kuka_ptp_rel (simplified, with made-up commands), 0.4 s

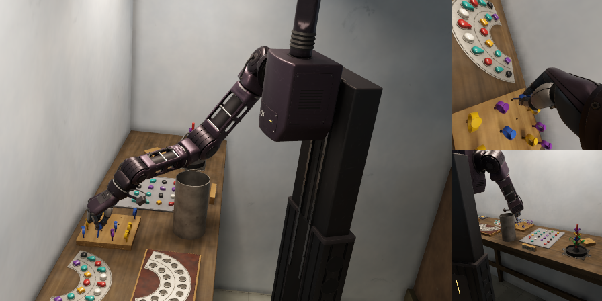R joints 29 9 -36 71 1 -58 17, 570 -73 912, 5 -20 -98, 97 26 0, 0, tips 12 33 105, 14 43 105, 6 36 60, -8 33 54, -18 33 49. Torso joints 860. Base. Camera 683 1199 1740, -32 -86 -41, -95 31 10

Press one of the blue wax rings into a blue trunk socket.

PTP_REL {A1 0.44, A2 0.72, A3 0.55, A4 4.49, A5 1.01, A6 -4.46, A7 -0.76}
SET_thumb({thumb_x 0.3, thumb_y 1.1, thumb_z 0.0})
SET_index({index_x 0.9, index_y -0.9, index_z 0.4})
SET_middle({middle_x 0.0, middle_y 0.1, middle_z -1.6})
SET_ring({ring_x 0.0, ring_y 0.0, ring_z -1.3})
SET_little({little_x -0.1, little_y 0.0, little_z -1.0})
